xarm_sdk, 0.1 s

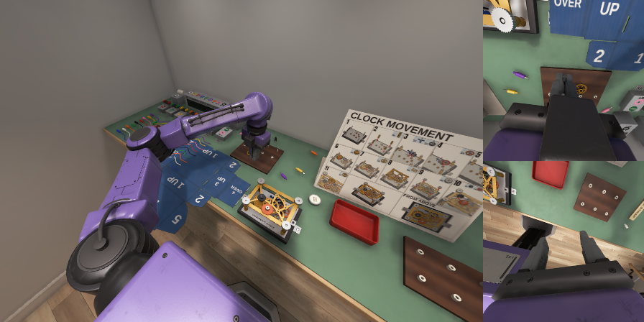R 370 -246 315, 0 0 -100, 46 -89 0, 62. L 530 242 88, 1 0 -100, 17 99 0, 7. Base. Head 32 46. Camera 118 43 536, 58 37 -72, 53 -85 0
right.set_servo_cartesian([370.4, -246.4, 315.0, 180.0, -0.2, 27.4])
right.set_gripper_position(559)
left.set_servo_cartesian([530.3, 241.7, 87.8, 179.8, 0.5, 170.5])
left.set_gripper_position(62)
base.move(0.0, 0.0, 0.0)
head.move(32.1, 46.4)

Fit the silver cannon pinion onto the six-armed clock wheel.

right.set_servo_cartesian([370.2, -246.7, 315.0, 179.9, -0.2, 27.4])
left.set_servo_cartesian([483.8, 195.8, 111.6, 179.9, 0.1, 170.4])
left.set_gripper_position(1)
